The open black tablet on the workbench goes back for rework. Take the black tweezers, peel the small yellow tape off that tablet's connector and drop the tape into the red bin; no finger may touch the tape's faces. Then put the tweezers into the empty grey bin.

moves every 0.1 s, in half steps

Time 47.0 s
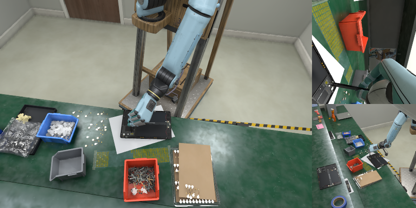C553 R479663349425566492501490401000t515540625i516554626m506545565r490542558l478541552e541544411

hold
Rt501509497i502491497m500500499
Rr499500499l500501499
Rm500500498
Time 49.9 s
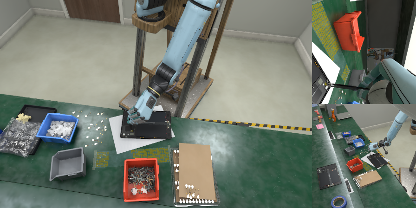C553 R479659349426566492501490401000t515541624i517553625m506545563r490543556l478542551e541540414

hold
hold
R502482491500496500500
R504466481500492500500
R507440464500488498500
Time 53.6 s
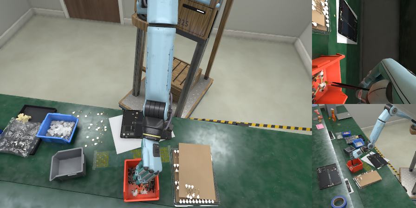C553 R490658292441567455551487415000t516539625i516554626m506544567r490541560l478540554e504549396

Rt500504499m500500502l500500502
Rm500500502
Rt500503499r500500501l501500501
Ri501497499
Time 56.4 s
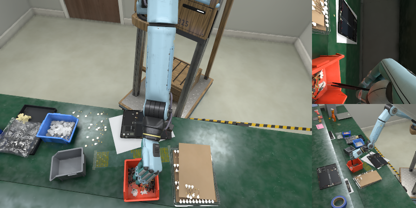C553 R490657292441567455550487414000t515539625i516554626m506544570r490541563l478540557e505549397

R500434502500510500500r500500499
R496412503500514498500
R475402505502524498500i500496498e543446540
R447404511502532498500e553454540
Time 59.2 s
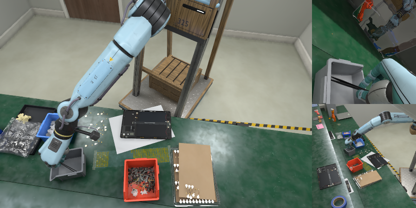C553 R415674310476597501462491408000t515539625i516554625m506544570r490541562l479540556e496571387

R495502503
hold
hold
hold
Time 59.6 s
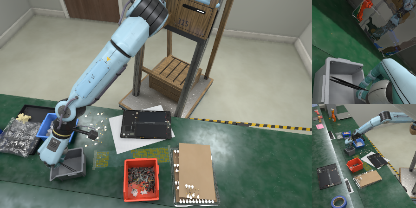C553 R415674310478598500462491408000t515539625i516554625m506544570r490541562l479540556e494571387

Rt500504499m500500499
Rt500502500i500498500
R500498502t500499500i500501500m500500501
Rm500500501
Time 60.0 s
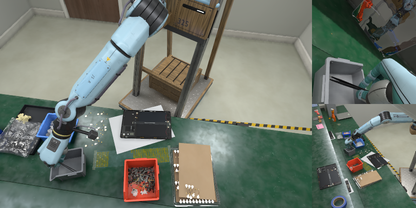C553 R415674310478597500462491408000t515538625i516555626m506544570r490541562l479540556e494571387

hold
Rt500499500i500501500
Rt500498500i499502500
Rt500494500i499506500r500500501l500500501
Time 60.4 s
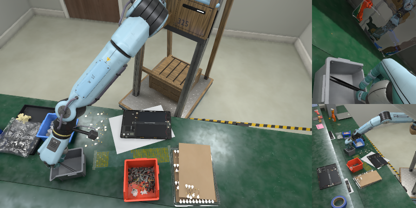C553 R415674310478597500462491408000t515537625i516556625m506544570r490541562l479540556e494571387

Rt500492500i499507500m500500502r500500502l500500502
Rt500494500
Rm500500502r500500502l500500502
Rm500500502r500500502
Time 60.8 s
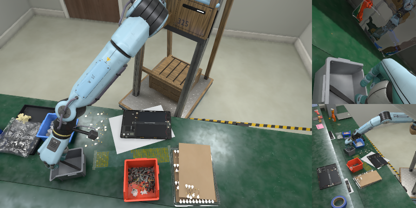C553 R415674310478597500462491408008t515530625i515562625m506544573r490541564l479540558e494571387

hold
R500488502l500499501
R500474502r500499501
R500452502
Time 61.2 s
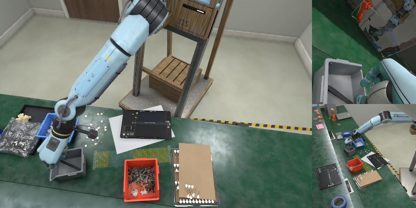C553 R415672310478597500462491408008t515530625i515563625m506544574r490540566l478539559e494570388

R500432502
R500410502e498438521
R500394502e507434525
R500392502e513440524
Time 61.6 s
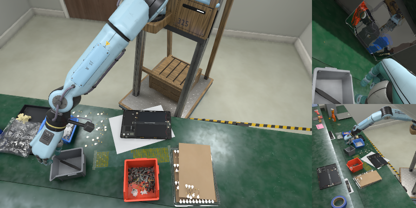C553 R415659310478597500462491408008t515530625i515563625m506544574r490540566l478539559e494561391

R498398502e519452521
R498418502
R500436502
R502458502
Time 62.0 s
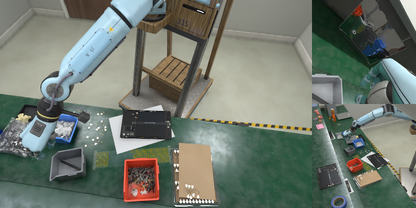C553 R415646310478597500462491408008t515530625i515563625m506544574r490540566l478539559e496554394

R500476502
hold
R500494502
hold
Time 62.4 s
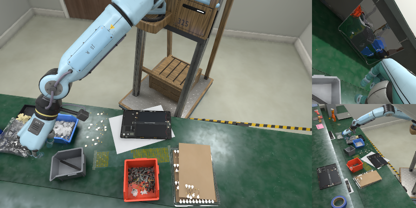C553 R415644310478597500462491408008t515530625i515563625m506544574r490540566l478539559e497553394

hold
hold
hold
hold
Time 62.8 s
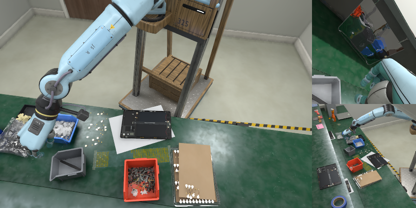C553 R415644310478597500462491408008t515530625i515563625m506544574r490540566l478539559e497553394

hold
hold
hold
hold
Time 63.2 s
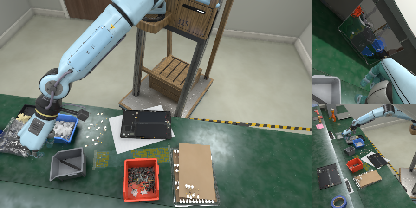C553 R415644310478597500462491408008t515530625i515563625m506544574r490540566l478539559e497553394

hold
hold
hold
hold
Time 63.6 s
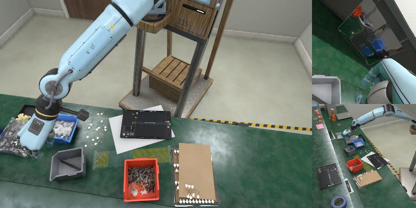C553 R415644310478597500462491408008t515530625i515563625m506544574r490540566l478539559e497553394

done
